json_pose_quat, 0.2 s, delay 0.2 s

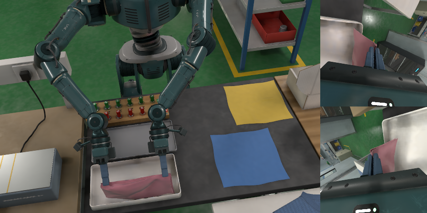R 684 -234 125, 73 -1 -68, -68 1 -73, 3. L 688 -29 127, 74 -1 -67, 67 -1 74, 3. Base. Camera 1313 -58 1097, -70 4 -72, 13 99 -7
{"right": {"position": [0.684, -0.234, 0.125], "rotation": [0.283, -0.645, 0.651, -0.284], "gripper": 0.003}, "left": {"position": [0.688, -0.029, 0.127], "rotation": [0.287, 0.653, 0.641, 0.284], "gripper": 0.003}, "base": [0.000, 0.000, 0.000]}

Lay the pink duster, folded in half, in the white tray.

{"right": {"position": [0.676, -0.234, 0.111], "rotation": [0.287, -0.643, 0.650, -0.286], "gripper": 0.000}, "left": {"position": [0.679, -0.029, 0.113], "rotation": [0.288, 0.652, 0.640, 0.288], "gripper": 0.000}}
